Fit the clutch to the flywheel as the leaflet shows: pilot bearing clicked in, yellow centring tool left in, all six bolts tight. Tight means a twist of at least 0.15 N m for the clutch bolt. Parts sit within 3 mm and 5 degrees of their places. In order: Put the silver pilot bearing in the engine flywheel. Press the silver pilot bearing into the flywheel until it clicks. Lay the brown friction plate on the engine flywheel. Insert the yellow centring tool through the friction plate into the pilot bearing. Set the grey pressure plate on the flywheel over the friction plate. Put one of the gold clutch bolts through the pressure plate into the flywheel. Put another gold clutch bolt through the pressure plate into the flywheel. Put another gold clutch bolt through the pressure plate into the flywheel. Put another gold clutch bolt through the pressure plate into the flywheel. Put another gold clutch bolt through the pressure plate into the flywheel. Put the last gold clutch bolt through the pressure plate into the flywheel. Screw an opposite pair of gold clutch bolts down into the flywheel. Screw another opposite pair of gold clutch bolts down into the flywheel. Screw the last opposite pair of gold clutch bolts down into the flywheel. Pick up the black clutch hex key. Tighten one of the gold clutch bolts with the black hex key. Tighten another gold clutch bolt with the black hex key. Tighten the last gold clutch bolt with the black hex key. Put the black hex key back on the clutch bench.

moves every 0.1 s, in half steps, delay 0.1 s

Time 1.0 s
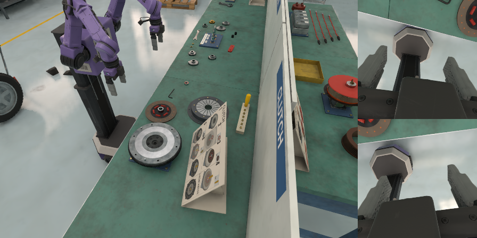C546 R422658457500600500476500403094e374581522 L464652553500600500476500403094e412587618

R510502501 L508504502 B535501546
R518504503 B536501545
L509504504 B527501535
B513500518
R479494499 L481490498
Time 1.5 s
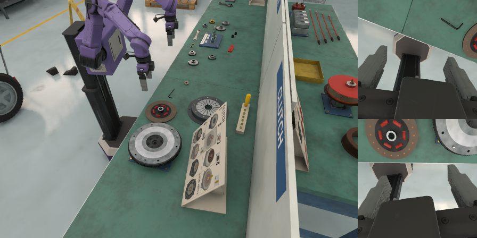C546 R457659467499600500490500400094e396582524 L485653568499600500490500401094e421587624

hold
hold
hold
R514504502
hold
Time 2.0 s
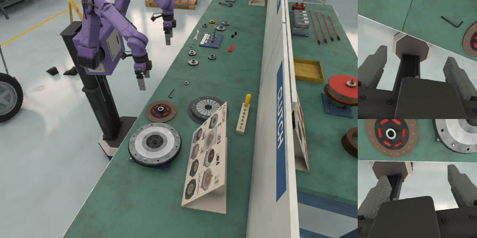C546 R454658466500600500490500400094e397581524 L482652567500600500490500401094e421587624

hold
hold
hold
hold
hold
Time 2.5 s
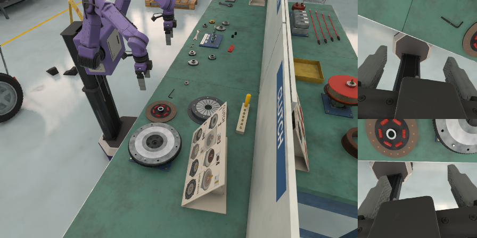C546 R453658466500600500490500400094e397581524 L482652567500600500490500401094e421587624

hold
R506506513500500500460 L496504515
R514516529500500500460 L492510535
R534534557500500500460 L490520571
R550548582e510506515 L489530603
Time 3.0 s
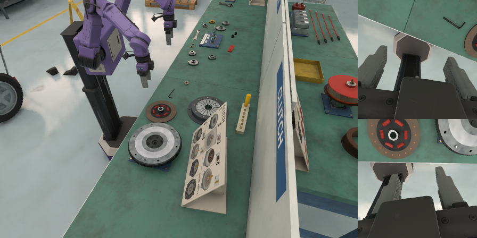C546 R455660469500600500490500400048e397582525 L482653571500600500490500401094e421586626

R564560600e507504501 L487538626
R566564610e506500484 L483542637
R567566612e513502476 L480542638
R569566611e526506475 L480542638
R571566612e537512476 L482544639
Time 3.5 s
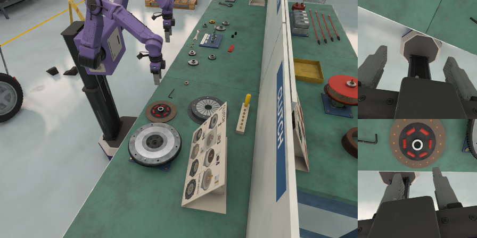C546 R468672490499600499490499400048e400583525 L478661597500600499490499401094e414583644

R572566614e549522486 L483544641
R572568614e555530489 L483544641e465520594
R570568615e560536491 L481544642e474550627
R570568613e564544496 L480542640e485598669
R570568613e569552500 L480544640e490652693
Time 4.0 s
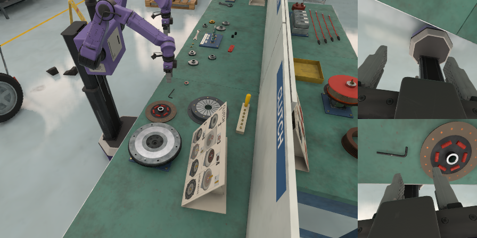C546 R483687514499600499490499400048e410588523 L474670626500600499490499401094e407586666

R570568615e572560503 L484544638e487694686
R571568617e572568503 L488542632e481712651
R572568614e573580505 L491534606e481686600
R570568610e572590508 L494524576e485638556
R568566605e569600509 L496514542
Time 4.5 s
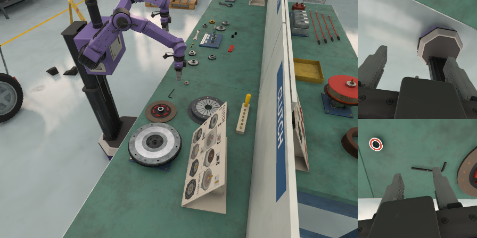C546 R497701539499600499490499400048e425601524 L470679652500600498489498401094e402624701

R563562600e562606510
R552550581e548594508 L500500509
R538536557
R524520531
hold
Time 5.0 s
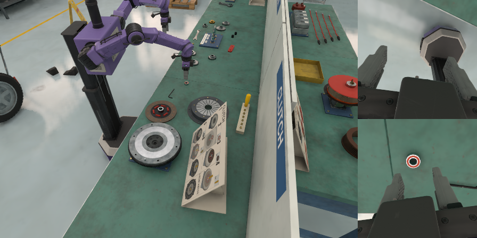C546 R508712557499600500490500401048e437621526 L470680656500600500490500401094e401633704

hold
hold
hold
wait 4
R499516498
R499534498
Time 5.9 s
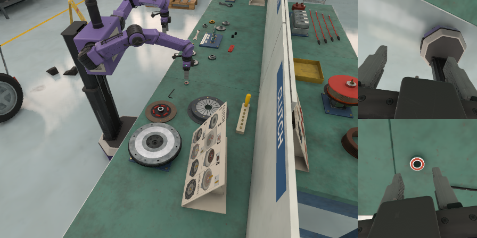C546 R509712558500600500490500400048e438623527 L470680656500600500490500401094e401633704

R497560499
R498574501e516548492
R498566501
R500548500
R500524500
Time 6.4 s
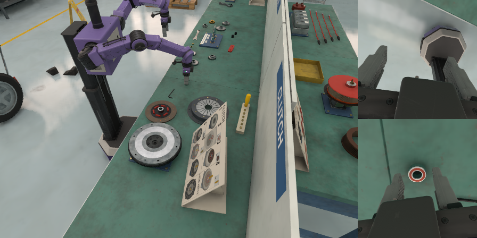C546 R508725558500600500490500400048e440630526 L470680656500600500490500401094e401633704

hold
hold
hold
hold
R499500498500500500460
R499500498500500500460
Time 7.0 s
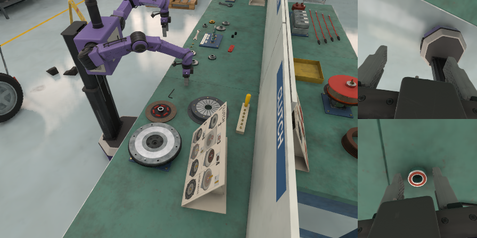C546 R508727558500600500490500400048e441632526 L470680656500600500490500401094e401633704

R499500498500500500469
R500500500
R500498500
R499492498
R496484491
R488474466
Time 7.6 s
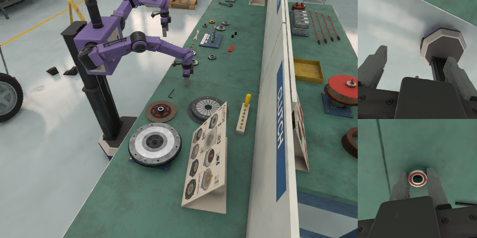C546 R508727557500600500490500400031e441632526 L470680656500600500490500401094e401633704

R479466437
R468462405 L499500498
R458464380
R454466367
R452468361
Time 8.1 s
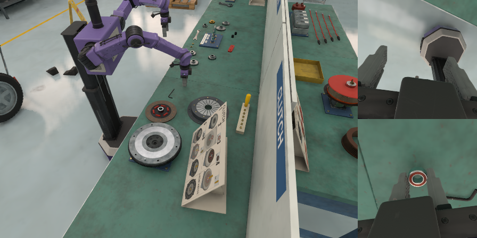C546 R504720544501600500490500400031e438620517 L470680656500600500490500401094e401633704

R451468360e460444406
R451468360
R451470360
R451470360
R450470358
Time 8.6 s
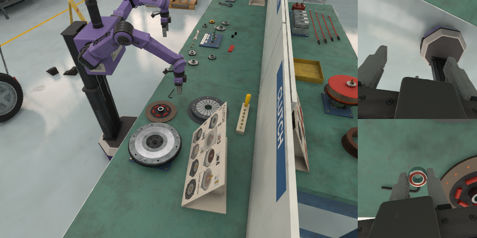C546 R494713511501600500490500400031e427606494 L470680656500600500490500401094e401633704

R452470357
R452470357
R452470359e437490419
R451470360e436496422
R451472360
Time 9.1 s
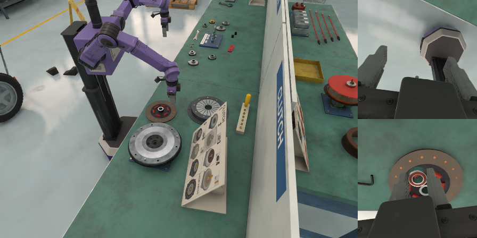C546 R485707484501600500490500400031e418602481 L470680656500600500490500401094e401633704

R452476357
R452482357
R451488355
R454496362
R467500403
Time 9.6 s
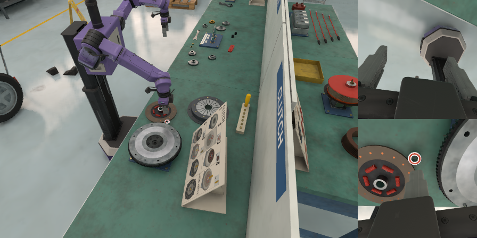C546 R476702454500600500490500400000e405603467 L470680656500600500490500401094e401633704

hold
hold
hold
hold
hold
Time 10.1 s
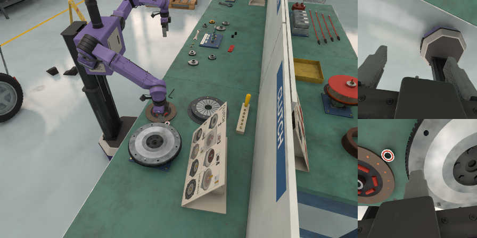C546 R472702442500600500490500400000e402606462 L470680656500600500490500401094e401633704

R499500498
R501500502500504500540
R503502510500514500540
R507504519500530500540
R511508532500552500517
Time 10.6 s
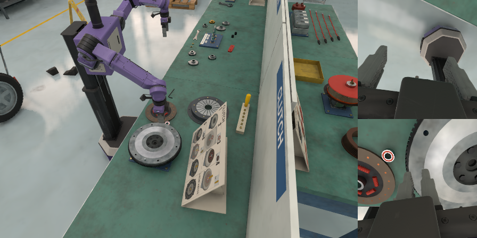C546 R472702442500600500488500401031e402605463 L470680656500600500490500401094e401633704

R514510542500570500500
R518512551500584500500
R517514554500588500500
R517520554500588500500
R516522548500580500500e538494546
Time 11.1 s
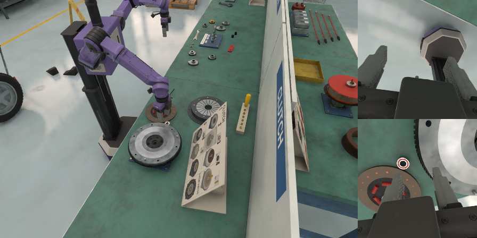C546 R475705451500600500442500418048e409601472 L470680656500600500490500401094e401633704

R511522537500562500500
R508518525502542499500
R504510513502522499500
R503504505
hold
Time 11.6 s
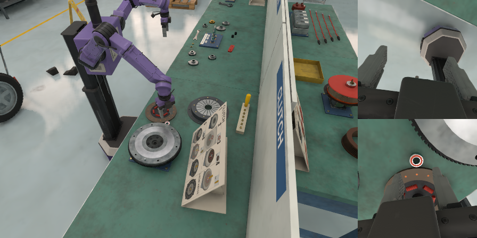C546 R477709459500600500413500450048e415601479 L470680656500600500490500401094e401633704

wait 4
R498500501
hold
hold
hold
R500520500
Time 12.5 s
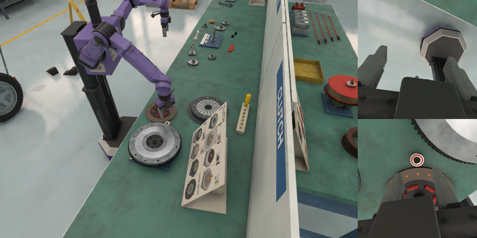C546 R477709459500600500413500451048e415601479 L470680656500600500490500401094e401633704

R500542500498502501500
R502574499
R502594499
R502586499
R500562500
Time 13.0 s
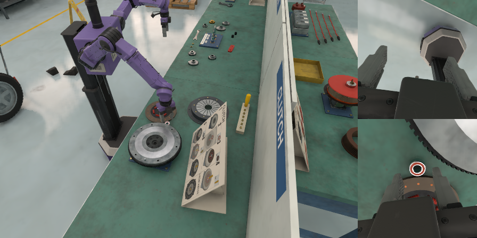C546 R477721459499600500413499451048e420606479 L470680656500600500490500401094e401633704

R500532500
R498514501
hold
hold
hold
R500500500500500500460
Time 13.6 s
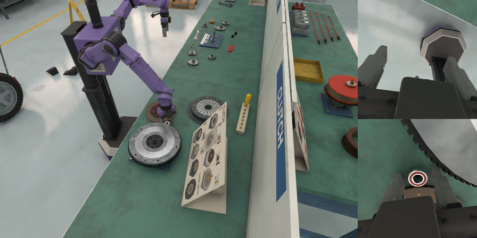C546 R477727459500600500413500451048e423611478 L470680656500600500490500401094e401633704

R500500500500500500460
R500500500500500500467
hold
R500492500
R500482500
R500456500
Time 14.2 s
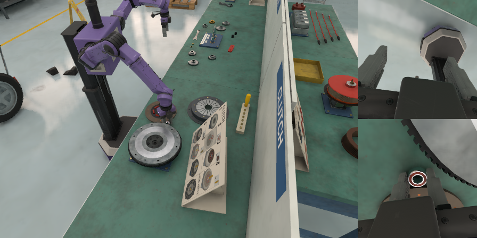C546 R477727459500600500413500451030e423611478 L470680656500600500490500401094e401633704

R498424501
R497396493
R492384479
R483400450e444460485
R470430414
